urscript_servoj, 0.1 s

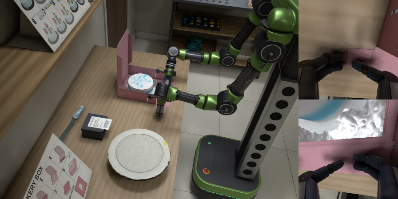R joints -8 12 82 51 -87 98, 532 -39 4, -1 20 -98, 3 -98 -20, 19, tips 0 -19 129, 12 18 130, -12 18 130. L joints 3 9 88 39 -97 94, 526 181 1, 0 2 -100, 4 -100 -2, 19, tips 0 16 127, 12 -21 132, -12 -18 130. Torso joints 638. Base. Camera 361 1401 1221, 14 -72 -68, -97 -24 5
servoj([-0.1466, 0.2118, 1.4325, 0.8908, -1.5238, 1.7025]) # right
rq_move(216) # right
set_thumb([0.000, -0.019, 0.129]) # right
set_index([0.012, 0.018, 0.130]) # right
set_middle([-0.012, 0.018, 0.130]) # right
servoj([0.0585, 0.1651, 1.5414, 0.6866, -1.6867, 1.6355]) # left
rq_move(217) # left
set_thumb([0.000, 0.016, 0.127]) # left
set_index([0.012, -0.021, 0.132]) # left
set_middle([-0.012, -0.018, 0.130]) # left
set_torso([0.638])
set_base([0.000, 0.000, 0.0000])

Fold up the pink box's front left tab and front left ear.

servoj([-0.1402, 0.2099, 1.4075, 0.9019, -1.5152, 1.6828]) # right
rq_move(197) # right
set_index([0.012, 0.027, 0.135]) # right
set_middle([-0.012, 0.026, 0.136]) # right
servoj([0.0021, 0.1702, 1.5485, 0.5898, -1.6821, 1.6741]) # left
rq_move(207) # left
set_thumb([0.000, 0.024, 0.131]) # left
set_index([0.012, -0.017, 0.130]) # left
set_torso([0.637])
set_base([0.000, 0.000, 0.0001])
